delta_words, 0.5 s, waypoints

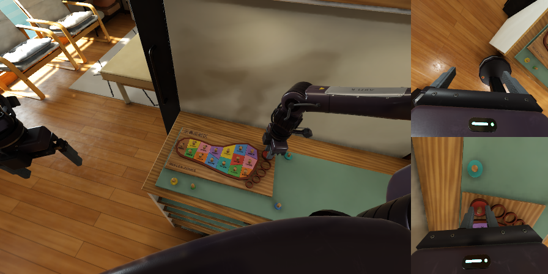R 253 635 376, 0 100 0, -3 0 -100, 26. L -385 421 208, 0 100 0, 96 0 29, 110. Base. Camera 677, 0 81 58, 100 0 0

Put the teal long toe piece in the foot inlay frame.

R right 46 up 39 near 1 ccw 6 L right 0 tipaway 0 B500500500
